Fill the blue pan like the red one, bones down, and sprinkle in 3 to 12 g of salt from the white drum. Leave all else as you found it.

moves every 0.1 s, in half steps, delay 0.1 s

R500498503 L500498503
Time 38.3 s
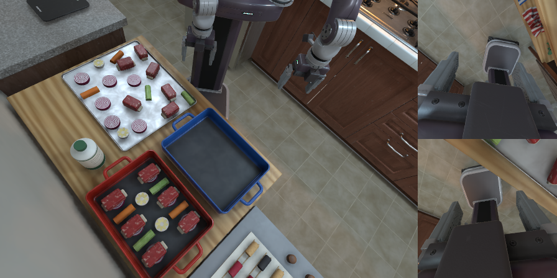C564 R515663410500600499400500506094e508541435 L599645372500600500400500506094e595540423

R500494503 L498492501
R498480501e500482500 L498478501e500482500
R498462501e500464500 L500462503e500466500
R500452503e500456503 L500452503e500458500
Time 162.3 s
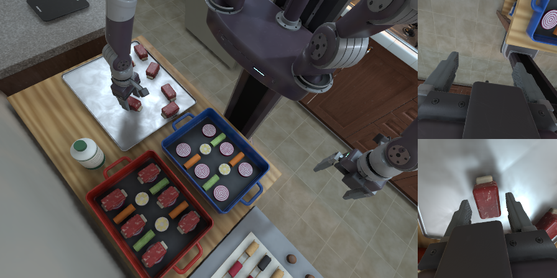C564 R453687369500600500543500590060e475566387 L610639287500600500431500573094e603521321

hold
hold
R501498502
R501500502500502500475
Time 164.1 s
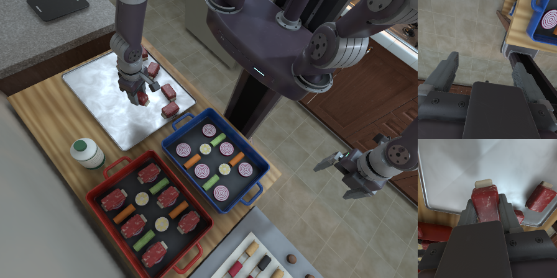C564 R465670363499600500538500592038e486551385 L610639287500600500431500573094e603521321

R592498450500468497500
R592500450499466498500
R592500453499466498500
R594498451499468498500
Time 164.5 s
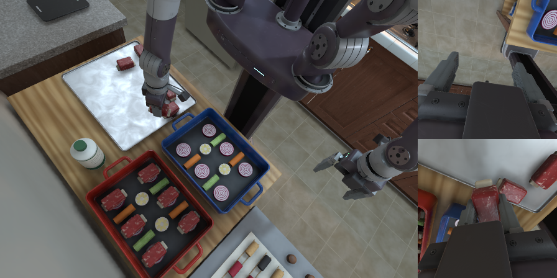C564 R485670352499600500516500599038e499549377 L610639286500600500431500573094e603521321

R592498450499468498500
R592500450499466498500
R591500451499466498500
R591498448499466498500
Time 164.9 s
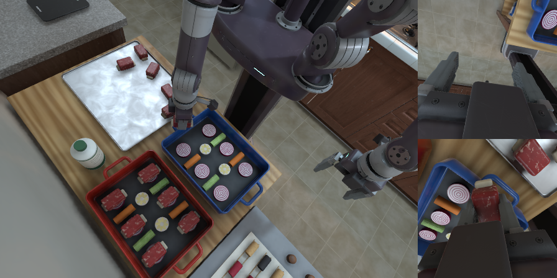C564 R505670341499600500491500600038e514550370 L610639286500600500431500573094e603521321

R590498449500468497500
R592500450500468497500
R591500448499466498500
R594500448499466498500
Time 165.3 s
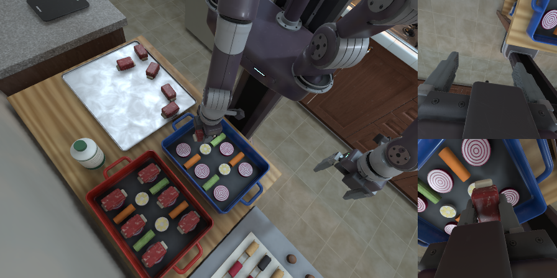C564 R526670330499600500467500594038e527552365 L610639287500600500431500573094e603521321

R592500450499466498500
R591500448499466498500
R591504448499468498500
R586516452499474498500
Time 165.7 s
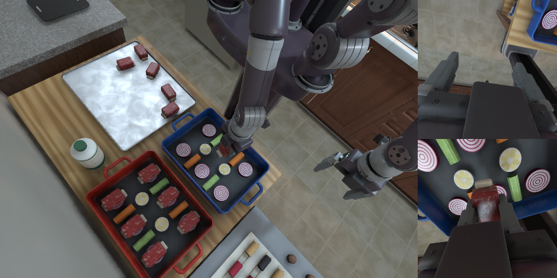C564 R546670318499600500444499583038e540558361 L610639287500600500431500573094e603521321

R579532455499480498500
R559550468
R537562482497496500500
R517552492
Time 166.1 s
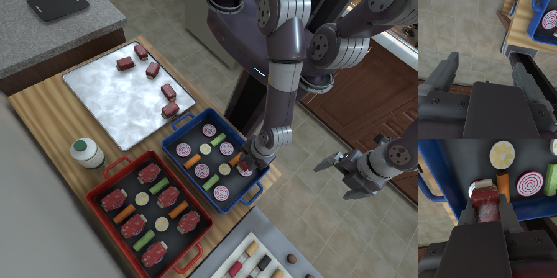C564 R563677309500600501432499574038e550571357 L610639287500600500431500573094e603521321

R504534499
R501520502
R500510503
R500504503
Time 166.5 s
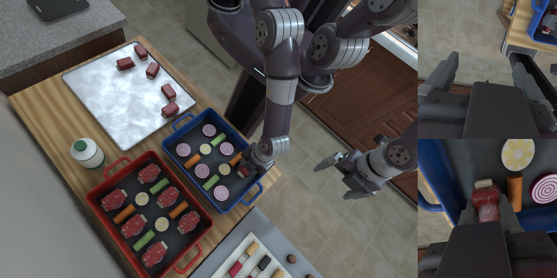C564 R566685308500600500432500573038e552579356 L610639287500600500431500573094e603521321

hold
hold
R500502503500500500509
hold
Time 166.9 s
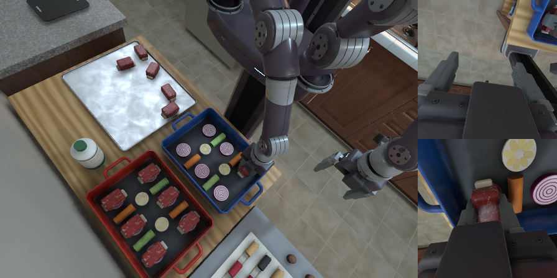C564 R566686308500600499432500573038e552580356 L610639287500600500431500573094e603521321

hold
hold
hold
R500486503
R498472501
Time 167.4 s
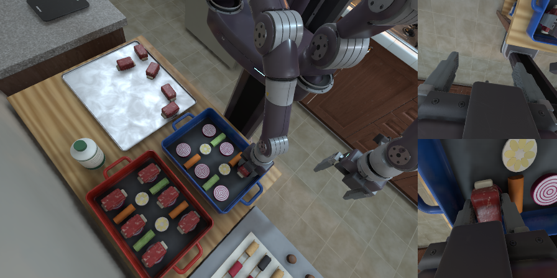C564 R566686308500600500432500573047e552580356 L610639287500600500431500573094e603521321

R495454506
R488438511
R469438529
R442450549501500502513
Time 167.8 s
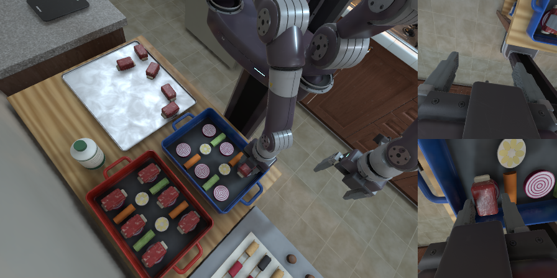C564 R564677309500600499432501573047e551571357 L610639287500600500431500573094e603521321

R424470563
R416484571502500499500
R413494574
R413498574
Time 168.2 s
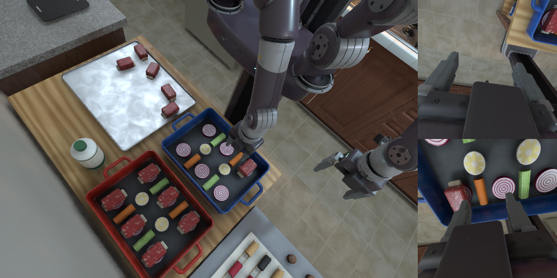C564 R549670321500600499432501573060e542557362 L610639287500600500431500573094e603521321

R413498574
R415498573501498502500
R413498574
R415500573
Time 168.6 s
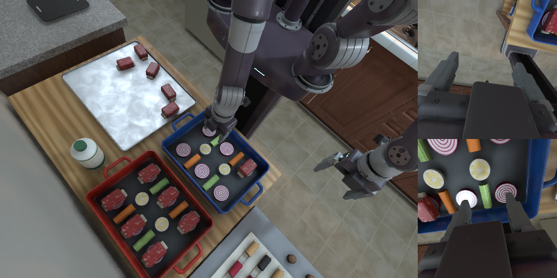C564 R530670335500600499431501573060e530550367 L610639287500600500431500573094e603521321

R413500574
R413500574
R415502573
R416506571
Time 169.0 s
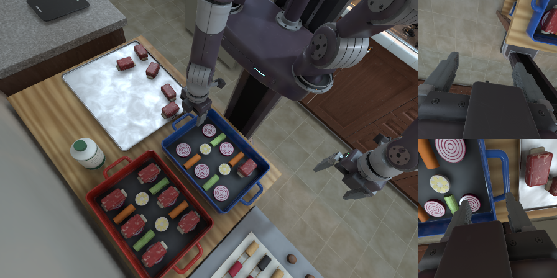C564 R510670350500600499431501572060e515547373 L610639287500600500431500573094e603521321

R422520567
R432538557
R456542538
R479536519500498500500
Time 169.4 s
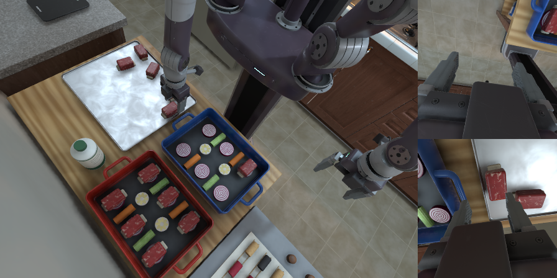C564 R493675364500600500431500573060e501550378 L610639287500600500431500573094e603521321

R492522506
hold
R501500504
hold
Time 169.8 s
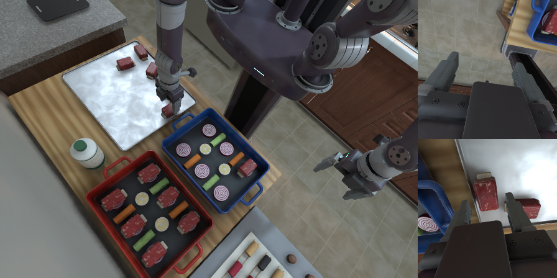C564 R490680365500600500430500572060e497555377 L610639286500600500431500573094e603521321

hold
R500506503500502500500
R501516502500504500500
R501526502500504500500
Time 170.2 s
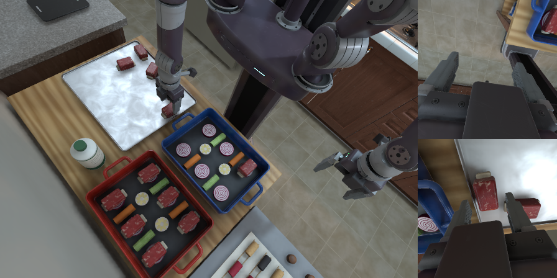C564 R490681366500600500431500572060e497555377 L610639287500600500431500573094e603521321

R500532500
R501530502
R500520503
R500510503
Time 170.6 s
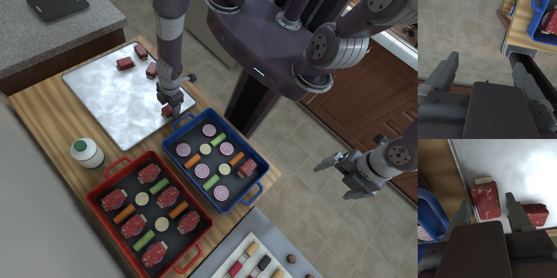C564 R491687365500600500432500574060e496561375 L610639287500600500431500573094e603521321

hold
hold
R500498503500500500475
hold
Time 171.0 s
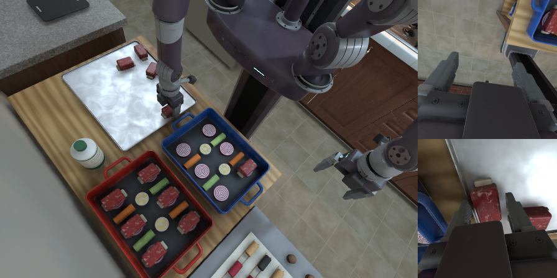C564 R490689365500600500432500573060e496563375 L610639287500600500431500573094e603521321

hold
hold
hold
hold
R501486504
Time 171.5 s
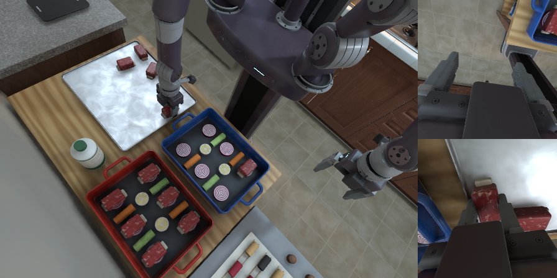C564 R490689365500600500432500573038e496563375 L610639287500600500431500573094e603521321

R501470502
R503448498
R508430491
R521432469
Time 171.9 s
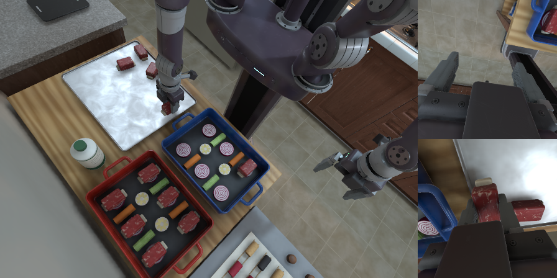C564 R491680365500600500432500574038e497557376 L610639287500600500431500573094e603521321

R533446445
R543466427498500501500
R550482417497500500500
R553492412496500498500
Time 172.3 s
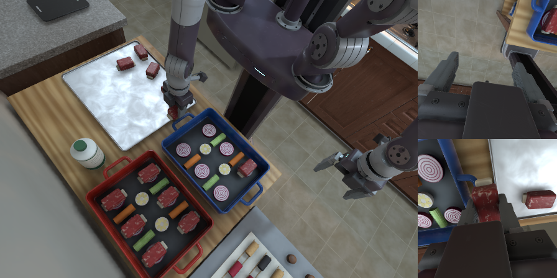C564 R499670352499600499432500573038e507548375 L610639287500600500431500573094e603521321

R555498410
R555500410494500499500
R557500409
R557498409494500499500
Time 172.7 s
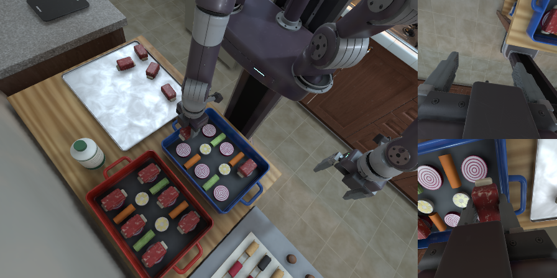C564 R511670332500600497432502574038e517551367 L610639286500600500431500573094e603521321

R557498409
R553500412494500499500
R555500410
R555500410494500499500
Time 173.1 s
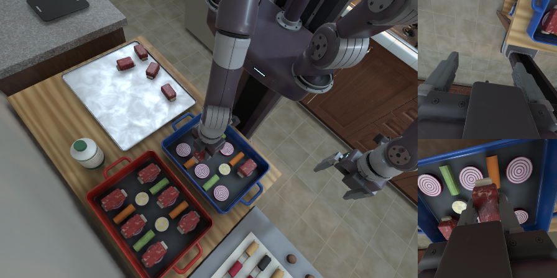C564 R524670312500600495432504573038e525558361 L610639287500600500431500573094e603521321

R555502410494500499500
R553514412494500499500
R549528420494500499500
R538546438
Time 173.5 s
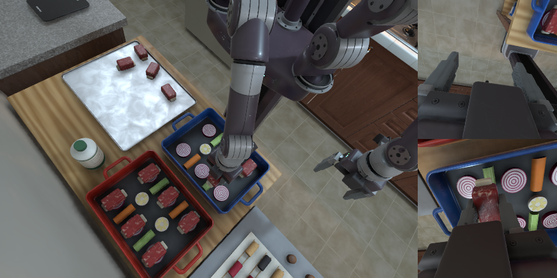C564 R536672293500600493432505573038e533571354 L610639287500600500431500573094e603521321

R525556461
R514548482
R505534496
R501520502
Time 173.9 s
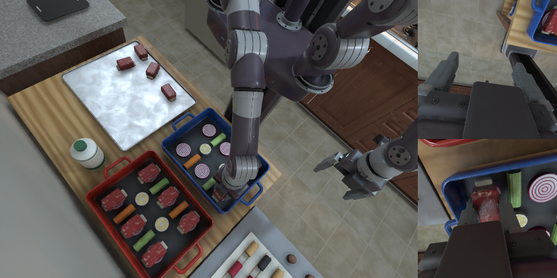C564 R541682285500600492432506573038e536591351 L610639286500600500431500573094e603521321

R498510501
R500506503
hold
hold
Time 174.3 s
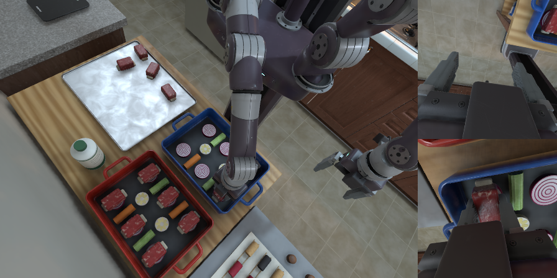C564 R541684285500600491432507573038e536594351 L610639287500600500431500573094e603521321

R500498503500500500500
hold
hold
R500498503
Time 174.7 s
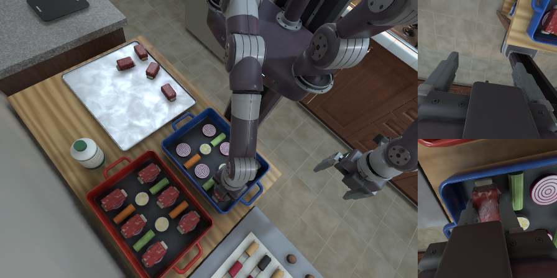C564 R541684285500600492432506573038e536594351 L610639286500600500431500573094e603521321

hold
R500498503500500500509
hold
hold
hold
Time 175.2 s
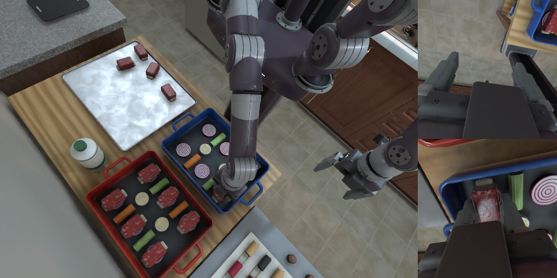C564 R541684285501600492432506573047e536594351 L610639287500600500431500573094e603521321

R500494503497500500500
R500484503
R498466507
R497448512
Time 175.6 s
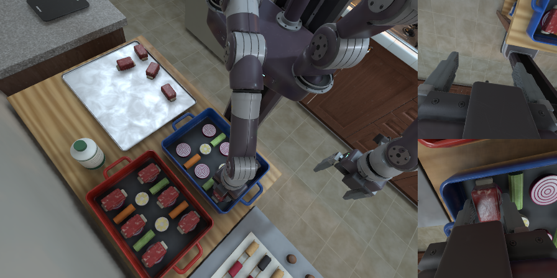C564 R541683285501600491432507573047e536592351 L610639287500600500431500573094e603521321

R487444530
R471452557500498500500
R459466579501496502513
R453480591503494500500
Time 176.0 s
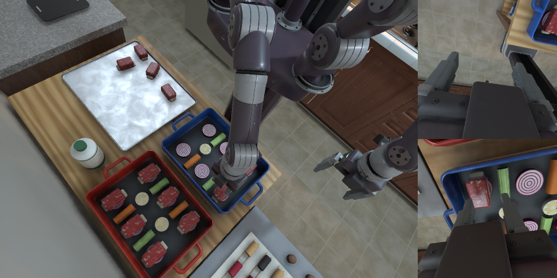C564 R538672291501599490432508573047e534574353 L610639286500600500431500573094e603521321

R451490598503492500500
R450496599504490502500
R451498598504488502500
R451498598506488501500
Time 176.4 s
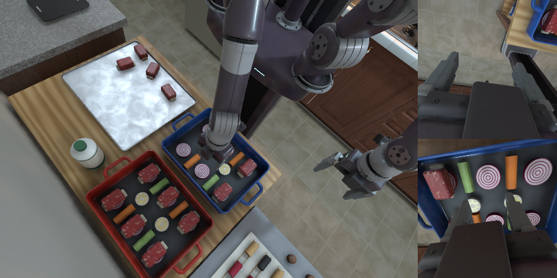C564 R527670311500600491428507569060e528559360 L610639287500600500431500573094e603521321

R450500599506488501500
R450500596504488502500
R450498599504488502500
R451498598503488500500
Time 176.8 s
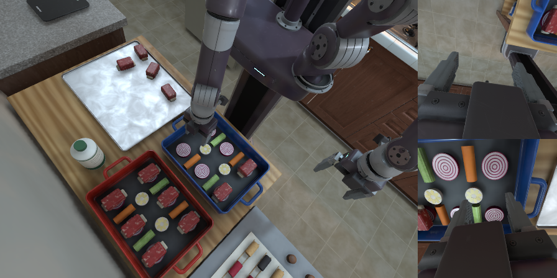C564 R515670331500600493422505562060e520551367 L610639287500600500431500573094e603521321

R450500596503488500500
R448500597504488502500
R450498599504488502500
R450498599504488502500
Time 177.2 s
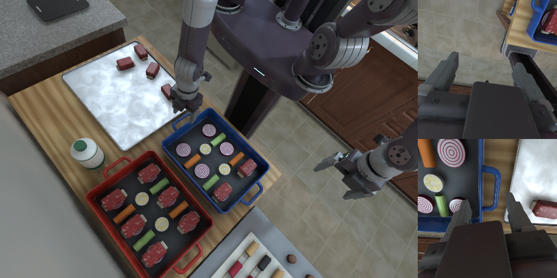C564 R503670351500600495416503554060e510547376 L610639287500600500431500573094e603521321

R451500598503486500500
R451502598503486500500
R450502599504488502500
R450500599504488502500
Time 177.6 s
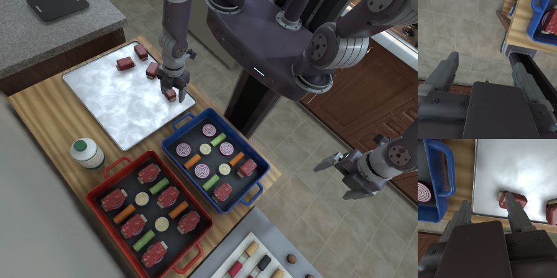C564 R492670372501600496411502546060e502545389 L610639287500600500431500573094e603521321

R450500599503488500500
R451502598503488500500
R451506598504488502500
R451510598504490502500
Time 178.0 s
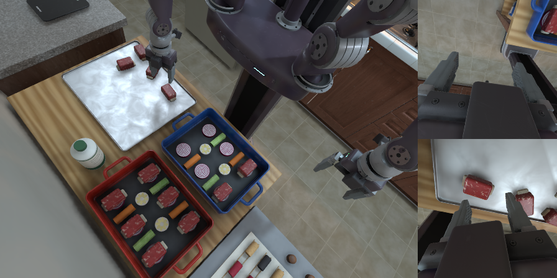C564 R480669392501600497407502538060e494545404 L610639287500600500431500573094e603521321

R455522590504492502500
R461538575503494500500
R472542552
R486536528
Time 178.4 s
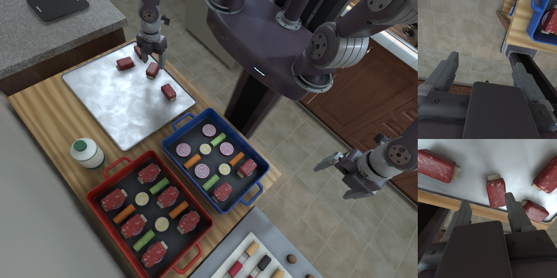C564 R470674410500600499405501532060e484549416 L610639287500600500431500573094e603521321

R497526512e492526503 Le502500499
hold
R501500502501500502500
hold
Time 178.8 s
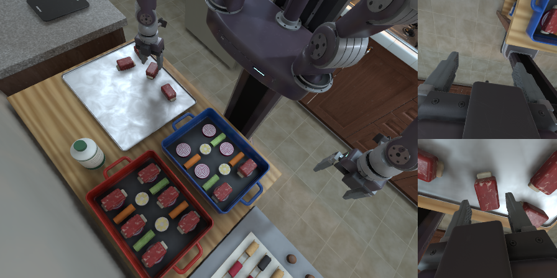C564 R468680414500600500405500531060e481555418 L610639287500600500431500573094e603521321

hold
hold
R500510503
R500522503e498524501 Le502500499
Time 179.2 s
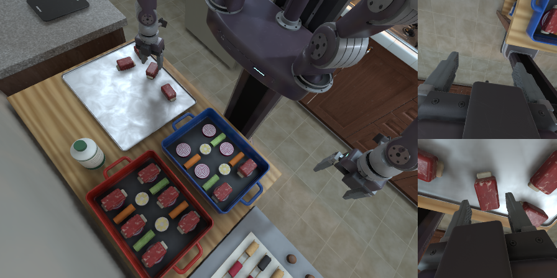C564 R468680414500600500405500531060e481555418 L610639287500600500431500573094e603521321

R501534502e501534502 Le502500499
R501538502e501540502 Le502500499
R501530502e503532500 Le502500499
R501520502e503522500 Le502500499
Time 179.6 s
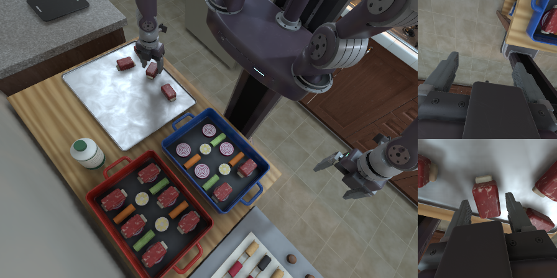C564 R468687414500600500405500531060e481562418 L610639287500600500431500573094e603521321

hold
R501502502
hold
R500498503500500500475
